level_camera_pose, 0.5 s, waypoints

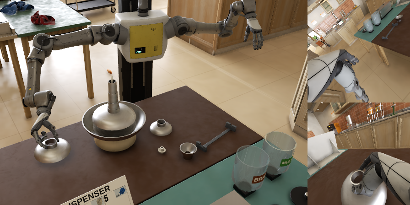R -446 938 1088, 61 61 -51, -64 0 -77, 29, tips 13 18 134, 15 79 135, 7 47 73, -11 44 65. L 602 728 1790, 0 100 0, -35 0 94, 104, tips 9 10 133, 25 -112 135, 7 -113 135, -11 -113 131. Base. Camera 1022, 1 55 84, 100 -2 0
R388734522561561449436500423029t500500500i500500500m500500500r500500500 L651682698500600500465500594104t500500500i500500500m500500500r500500500 B500500500

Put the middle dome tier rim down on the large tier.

R388729522561561450436500423014t502529493i504472492m500501495r500502496
